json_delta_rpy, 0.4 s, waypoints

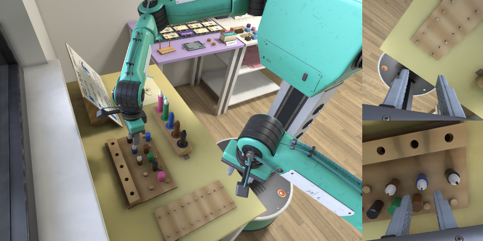R 643 -151 91, 0 0 -100, -8 -100 0, 31. L 477 189 202, -16 -8 -98, 43 -90 0, 40. Base. Camera 812 344 733, -41 -55 -72, -85 53 8

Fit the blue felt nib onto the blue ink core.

{"right": {"position": {"x": 5.7, "y": -0.2, "z": -43.2}}, "left": {"position": {"x": 0.4, "y": 0.1, "z": -0.4}}, "base": {"forward": 0.1, "left": 0.0, "turn_left": 0.0}}
